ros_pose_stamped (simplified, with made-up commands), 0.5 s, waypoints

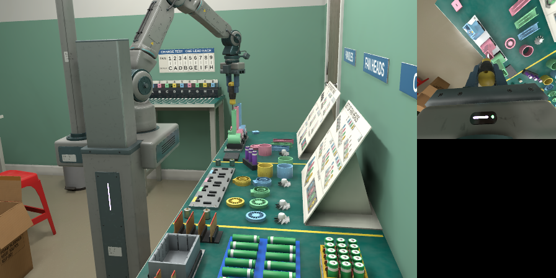R 495 -295 1055, 0 -1 -100, -58 -82 1, 31. Base. Camera -1285 -549 1285, 95 20 -24, 20 -98 -4
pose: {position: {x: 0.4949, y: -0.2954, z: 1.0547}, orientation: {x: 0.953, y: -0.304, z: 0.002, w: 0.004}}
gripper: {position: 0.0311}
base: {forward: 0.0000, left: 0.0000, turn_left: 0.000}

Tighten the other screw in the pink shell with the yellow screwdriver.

pose: {position: {x: 0.4906, y: -0.2976, z: 1.0510}, orientation: {x: 0.625, y: -0.780, z: 0.000, w: 0.004}}
gripper: {position: 0.0002}
base: {forward: 0.0000, left: -0.0001, turn_left: 0.000}
